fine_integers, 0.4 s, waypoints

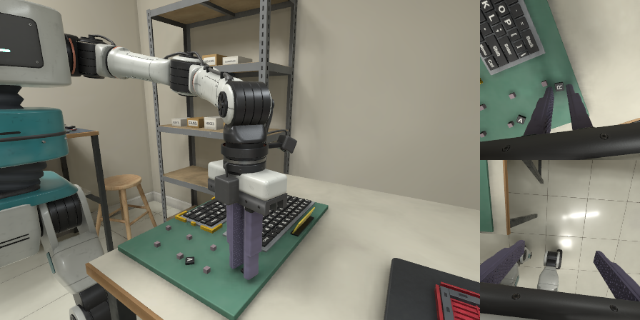R 415 -148 1018, 0 0 -100, 0 -100 0, 128. L 608 210 782, 0 0 -100, 99 -15 0, 24. Base. Camera 831 -72 1049, -61 75 -24, 77 63 0
41485,-14764,101790,-31414,4,1,12800,60846,20976,78160,23843,20441,-36,2400,0,0,0

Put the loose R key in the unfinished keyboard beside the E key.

41490,-14766,101782,-31414,3,2,12800,60883,21068,77660,23837,20444,-31,2400,-5,3,2
